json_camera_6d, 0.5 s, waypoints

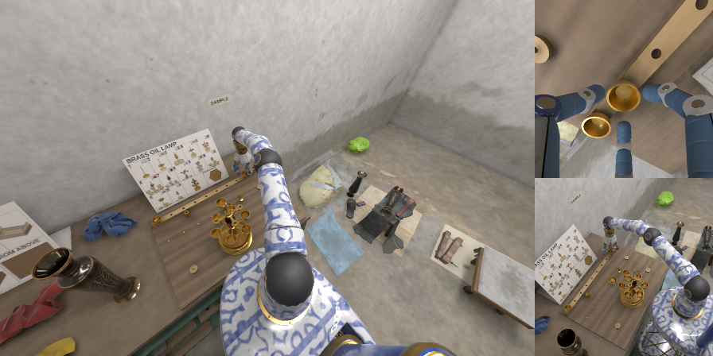R -131 -39 1049, 0 66 75, -71 -53 47, 48, tips 0 -31 146, 28 16 146, -28 16 147. Base. Camera 825, 0 -66 -75
{"arm": {"position": [-0.131, -0.039, 1.049], "rotation": [-0.707, 0.528, -0.470, -0.707, -0.528, 0.470], "gripper": 0.048, "thumb": [0.000, -0.031, 0.146], "index": [0.028, 0.016, 0.146], "middle": [-0.028, 0.016, 0.147]}, "base": [0.000, 0.000, 0.000]}

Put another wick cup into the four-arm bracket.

{"arm": {"position": [-0.131, -0.027, 1.062], "rotation": [-0.707, 0.529, -0.470, -0.708, -0.529, 0.469], "gripper": 0.047, "thumb": [0.000, -0.031, 0.146], "index": [0.027, 0.015, 0.146], "middle": [-0.027, 0.016, 0.147]}, "base": [0.000, 0.000, 0.000]}
